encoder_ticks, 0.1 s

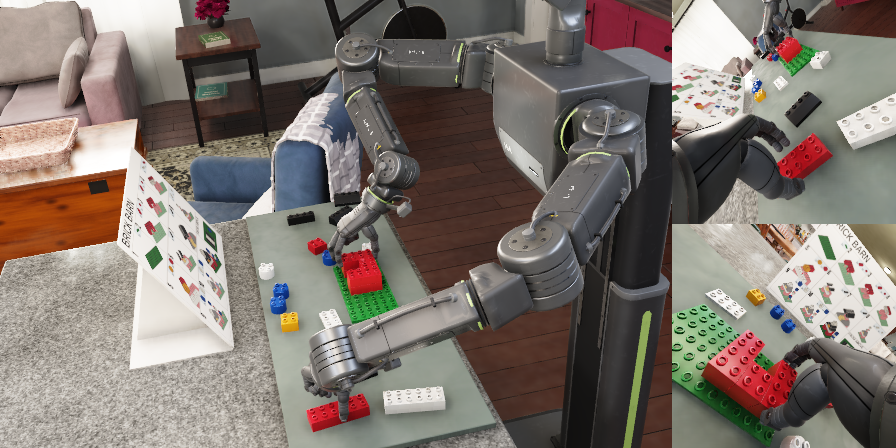R joints 98 28 -124 125 39 -72 115, 443 -70 53, 0 0 -100, 100 -2 0, 58, tips 12 4 104, 19 74 105, 5 74 104, -9 36 47, -18 35 43. L joints 80 49 -101 57 134 -67 -90, 567 314 43, 0 0 -100, -10 99 0, 44, tips 12 -11 104, 20 -68 105, 5 -68 105, -8 -34 55, -18 -33 50. Torso joints 812. Base. Camera 670 1156 853, -13 -86 -50, -97 21 -9
3165,2370,632,3471,2491,1225,3355,58,12,4,104,19,74,105,5,74,104,-9,36,47,-18,35,43,2963,2601,904,2696,3568,1284,1024,44,12,-11,104,20,-68,105,5,-68,105,-8,-34,55,-18,-33,50,812,0,0,2048

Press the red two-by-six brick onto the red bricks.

3167,2372,634,3471,2499,1226,3351,43,13,24,103,19,65,105,5,65,104,-9,36,47,-18,34,44,2951,2596,908,2687,3569,1290,1017,24,12,-22,104,20,-57,105,5,-56,105,-8,-34,56,-17,-33,50,811,0,0,2048
